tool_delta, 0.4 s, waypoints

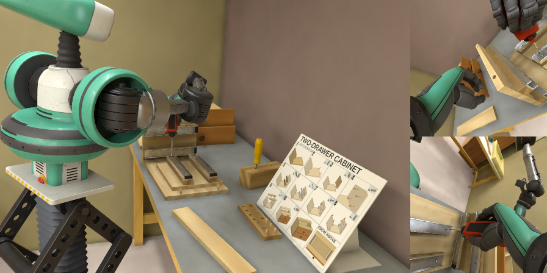R -117 424 1537, 4 92 40, -100 4 3, 35, tips 16 19 124, 20 70 125, 5 70 125, -12 69 121, -28 64 109. L -233 438 1698, 9 95 30, -94 18 -30, 12, tips 16 -33 125, 24 -61 125, 7 -60 125, -10 -40 66, -21 -39 60. Base. Camera 646, 2 30 95, 100 -5 0

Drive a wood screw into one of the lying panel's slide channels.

R501500500499499501485t501544482i501476492m501487495r500495499l501499500 L500500500500500500499t500500500i500500500r500500499l500500500 B500501500
